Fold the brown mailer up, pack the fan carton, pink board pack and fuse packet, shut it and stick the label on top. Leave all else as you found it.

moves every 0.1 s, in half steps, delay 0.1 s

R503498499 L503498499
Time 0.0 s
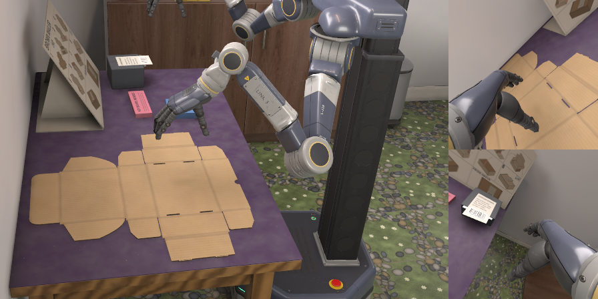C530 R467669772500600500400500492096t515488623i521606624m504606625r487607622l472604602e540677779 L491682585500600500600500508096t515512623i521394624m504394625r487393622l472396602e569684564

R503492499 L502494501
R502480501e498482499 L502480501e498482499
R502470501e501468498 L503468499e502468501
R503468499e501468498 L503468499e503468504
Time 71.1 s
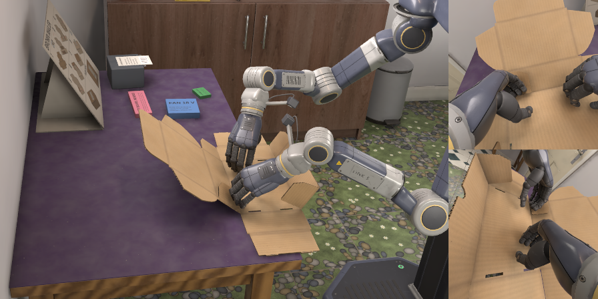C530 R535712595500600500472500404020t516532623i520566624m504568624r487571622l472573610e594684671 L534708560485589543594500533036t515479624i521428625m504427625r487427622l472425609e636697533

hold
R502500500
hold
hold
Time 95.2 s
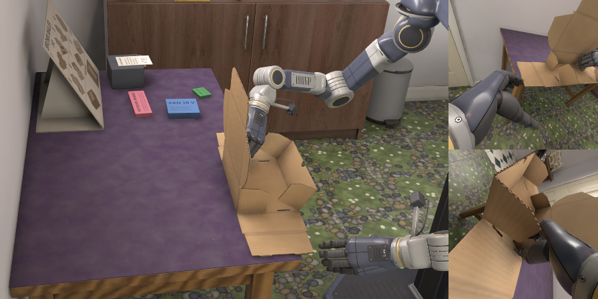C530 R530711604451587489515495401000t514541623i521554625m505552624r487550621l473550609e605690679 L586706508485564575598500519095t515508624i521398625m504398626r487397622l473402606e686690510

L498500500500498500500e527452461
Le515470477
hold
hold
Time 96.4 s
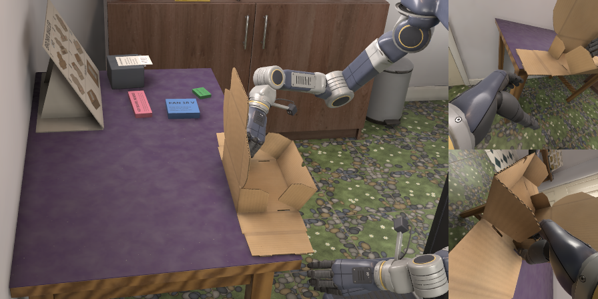C530 R530711604452587489515496401000t514541623i521554625m505552624r487550621l473550609e605690679 L582723512488564576599501515095t515508624i521398625m504398626r487397622l473402606e685686505

L492472529
L494458519
L491446514e504480480
L487438516i500501500
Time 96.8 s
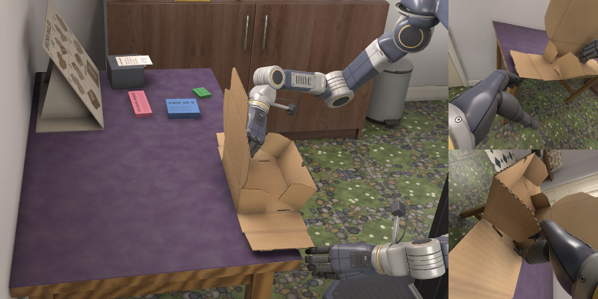C530 R530711604452587489515496401000t514541623i521554625m505552624r487550621l473550609e605690679 L581716517488565575599500516095t515508624i521398625m504398626r487397622l473402606e687686505

L481434521
L476434528
L472434537490502498500i501499500e482464461
L472436545480502496500
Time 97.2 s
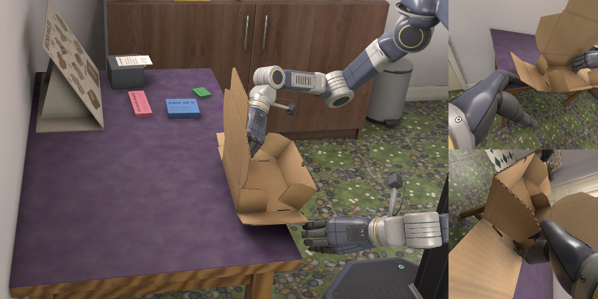C530 R530711604451587489514496401000t514541623i521554625m505552624r487550621l473550609e605690679 L577702522488565575599500516094t515508624i520399625m504398626r487397622l473402606e685681500

L474442554474500497500i501499500
L475450560470496496500
L480462567469492493500i501499500
L483474570468490495500
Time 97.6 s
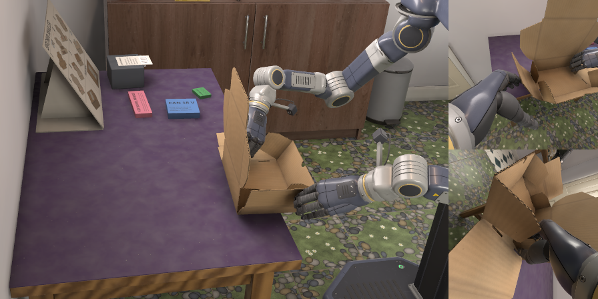C530 R530711604451587489514496401000t514541623i521554625m505552624r487550621l473550609e605690679 L573690533490580559599500517095t515508624i521399625m504398626r487397622l473402606e679670490

L488488565470486506500
L492500558472484515500e463504500
L492508549476484519500e468528514
L492514539479486524500e480546526
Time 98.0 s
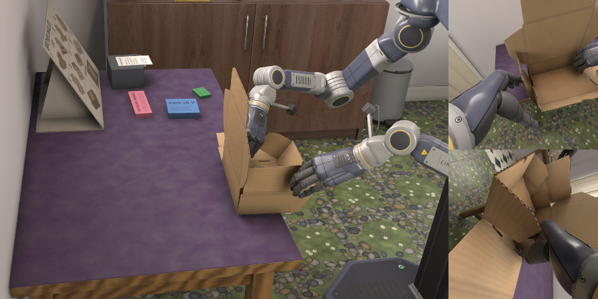C530 R530711604452587489515496401000t514541623i521554625m505552624r487550621l473550609e605690679 L570688545479590539596511526095t515508624i521397625m504398626r487397622l473402606e668664486

L491518531480488526500
L493522525480488526500i501501500
L489522522480488526500
L485520521479490524500
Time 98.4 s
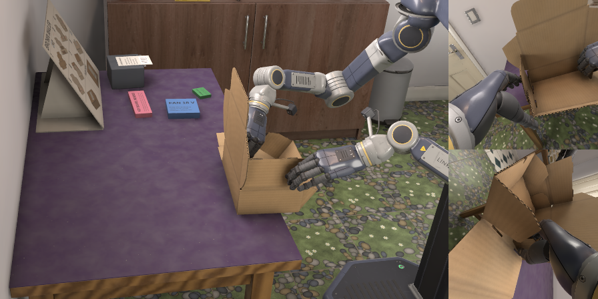C530 R530711604452587489515496401000t514541623i521554625m505552624r487550621l473550609e605690679 L568692551458588522588534532095t515508624i521398625m504398626r487397622l473402605e667676493

L472516519482496508500
L458512514488500491500
L449510510488504481500
L447510511485508476500
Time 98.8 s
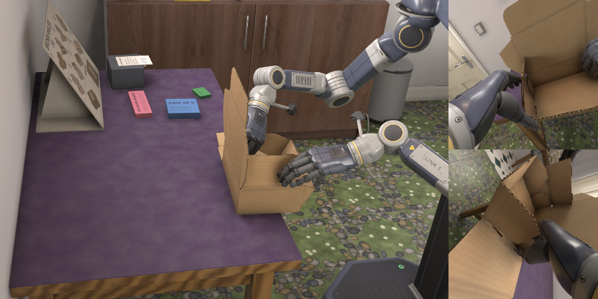C530 R530711604451587489514496401000t514541623i521554625m505552624r487550621l473550609e605690679 L562693553454588511586541531096t515509624i519397625m504398626r487397622l473402605e661684500

L452510512485510472500i503502501e404454490
L463510513486510470500t500498501i504502501
L478508508490508478500
Lt501497501
